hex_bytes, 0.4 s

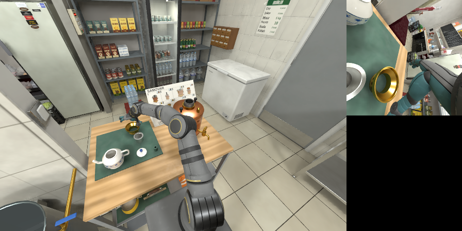R -289 575 586, 3 93 37, -100 0 8, 81, tips 12 -31 89, 17 110 90, 3 111 91. Base. Camera 1559, 0 66 75, 100 0 0

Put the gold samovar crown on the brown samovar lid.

8178488847FD7E97FF000800800800800800800800800800800800800
